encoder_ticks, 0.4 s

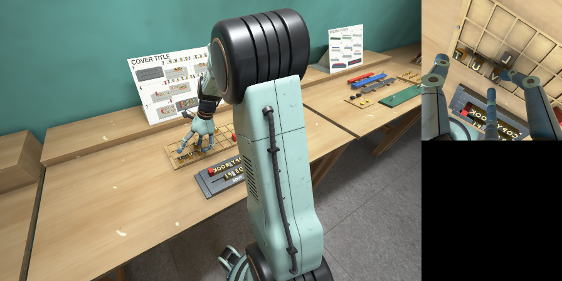R joints 36 16 106 21 54 65, 381 -223 57, 9 17 -98, -39 -90 -19, 75, tips 0 -87 145, 22 12 147, -21 12 147. Torso joints 204. Base. Camera 27 146 577, 45 -57 -69, -78 -62 0
2457,2224,3249,2287,2665,2787,75,0,-87,145,22,12,147,-21,12,147,204,0,0,2048

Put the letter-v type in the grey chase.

2443,2238,3262,2293,2637,2784,75,0,-88,145,22,11,147,-21,11,146,204,0,0,2048
